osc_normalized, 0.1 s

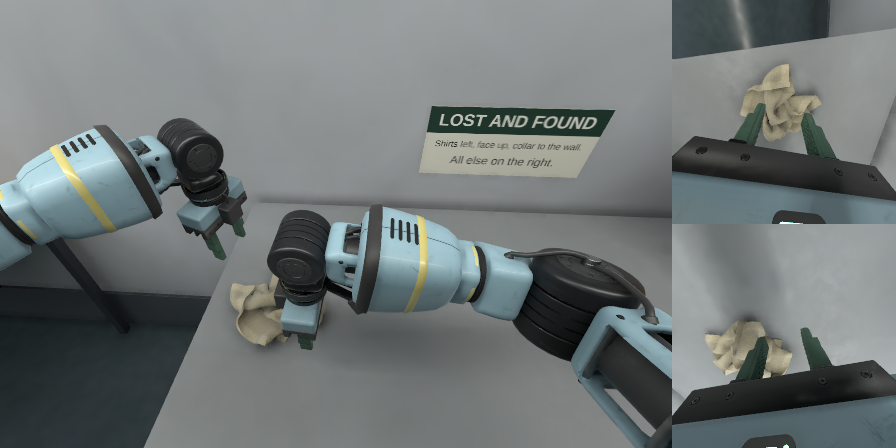R 445 45 127, 8 1 -100, -99 14 -8, 47. L 589 206 192, 11 -2 -99, 91 -41 11, 51. Base. Head 0 40. Camera 153 0 603, 77 0 -64, 0 -100 0

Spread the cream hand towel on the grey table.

[0.000, 0.000, 0.000, 0.000, 0.000, 0.000, 0.15, -0.016, 0.002, -0.034, 0.013, 0.007, -0.109, 0.07, 0.000, 0.000, 0.000, 0.000, 0.000]
